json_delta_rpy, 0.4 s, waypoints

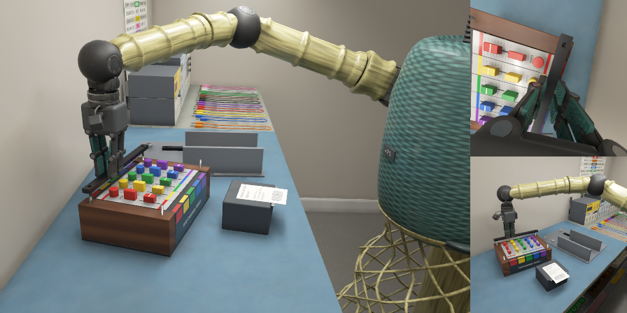R 889 67 142, 0 0 -100, 94 -34 0, 17. Base. Camera 708 902 511, -11 -92 -38, -99 10 4

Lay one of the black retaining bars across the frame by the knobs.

{"arm": {"position": {"x": -0.4, "y": 0.4, "z": -4.9}, "rotation": {"roll": -0.1, "pitch": 0.0, "yaw": 0.0}, "grip": 0.00}}
